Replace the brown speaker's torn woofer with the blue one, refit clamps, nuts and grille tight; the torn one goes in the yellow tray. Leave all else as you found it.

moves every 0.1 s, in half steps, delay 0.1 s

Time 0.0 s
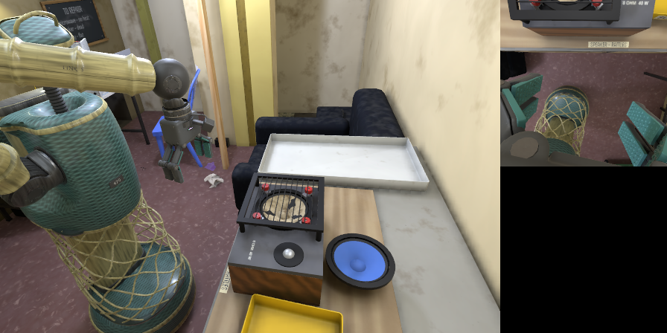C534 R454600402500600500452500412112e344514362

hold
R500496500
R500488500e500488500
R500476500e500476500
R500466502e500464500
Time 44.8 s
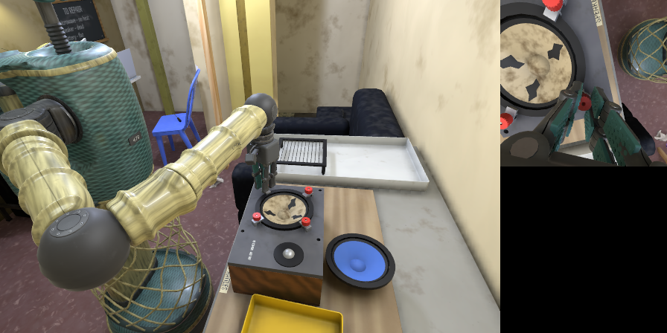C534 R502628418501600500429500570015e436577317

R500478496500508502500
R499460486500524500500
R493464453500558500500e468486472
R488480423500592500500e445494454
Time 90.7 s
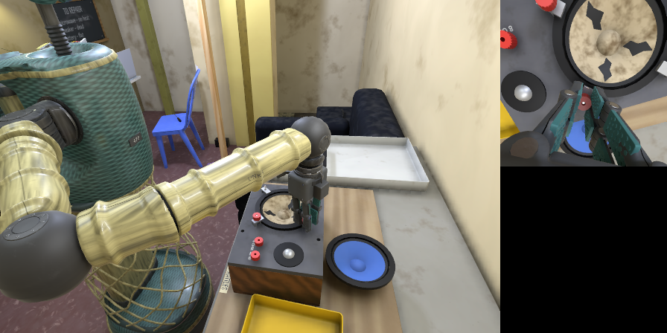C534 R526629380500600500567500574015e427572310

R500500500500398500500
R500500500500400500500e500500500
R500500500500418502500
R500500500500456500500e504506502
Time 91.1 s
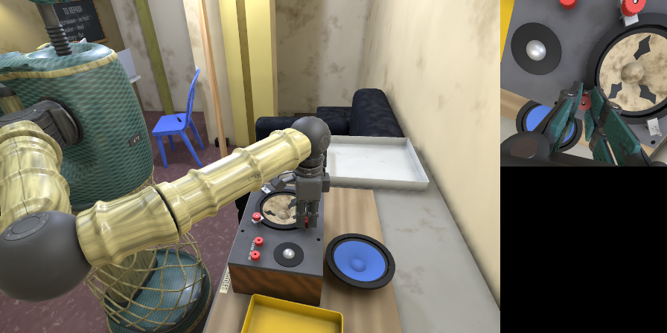C534 R526629380500600500500500600015e427572310

hold
hold
hold
R500500502500516500511
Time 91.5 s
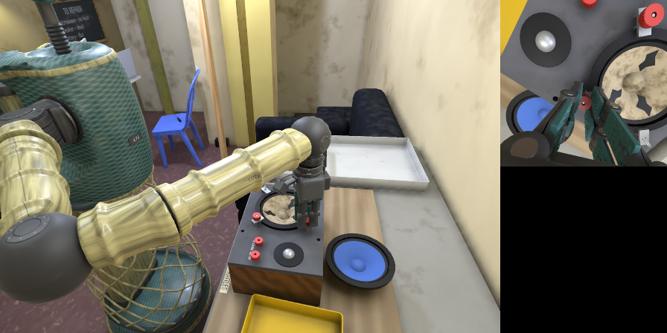C534 R526629380500600500488500599015e428572310

R500500500500536500500
R500500500500564500500e500502500
R500498502500588500500
R500500502500600500500e500500500
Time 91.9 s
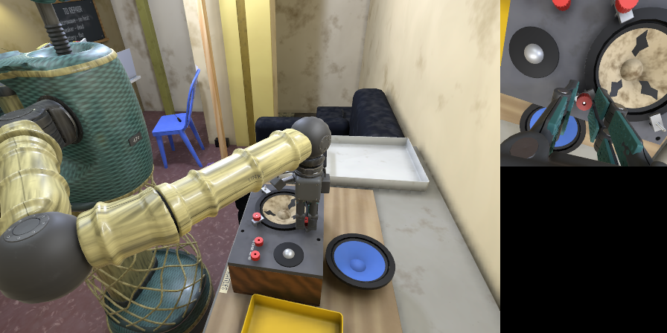C534 R526629379500600500523500597027e427572310

R500498502498602500500e500502500
R498500502498600500500
R500500502500600500500e500498500
R500498500500600500500
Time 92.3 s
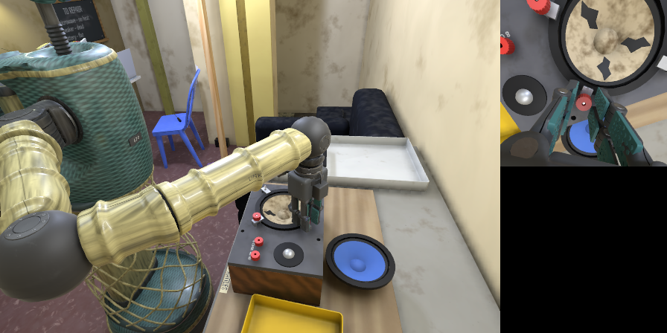C534 R526629380500600500588500547026e428571311

R500500500500602500500e500500500
R500500502500602500500
R500500502500600500500e500502500
R500496500498600500500
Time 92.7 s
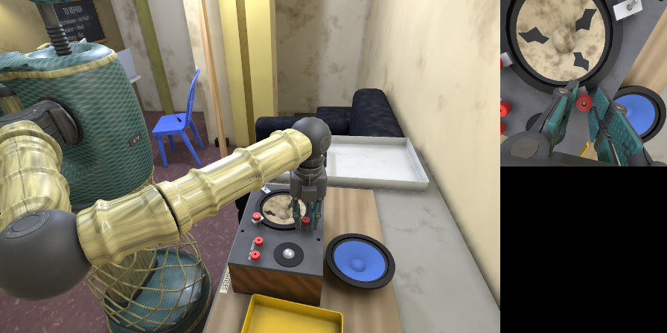C534 R526629380500600500599500483026e428571311

R498500500498602500500e500498500
R500500500500600500500e500500500
R500500502500600500500e500502500
R500498500500602500500
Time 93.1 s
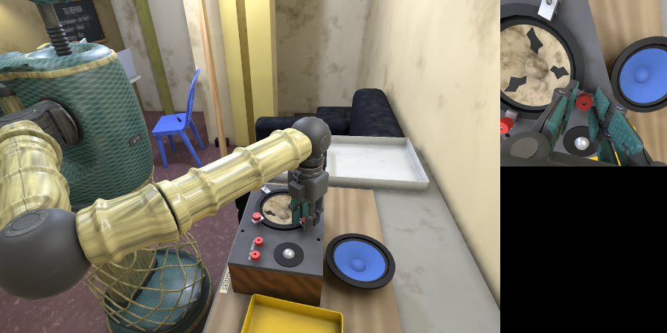C534 R526629380500600500560500420027e428571311

R500500502498600500500e500500500
R500498502498602500500
R500500502500602500500e500498500
R500498500500600498500e500500500
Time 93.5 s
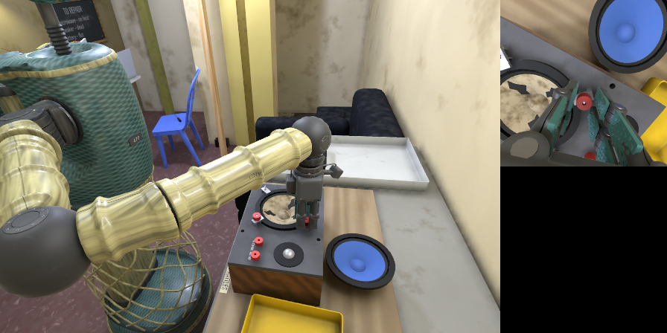C534 R526629380500600500489500401027e428570311

R500502500500602500500e500500500
R500500500500602500500e500498500
R500500502500600500500e500498500
R500500502498600500500e500500500
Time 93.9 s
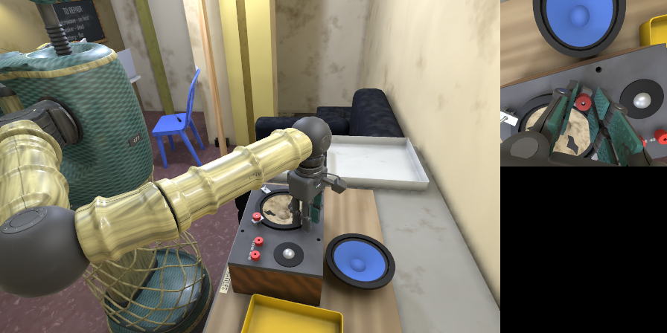C534 R526629380500600500424500435026e428569311

R500498500498598500500
R500500500500566500500
R500500502500528500500
hold
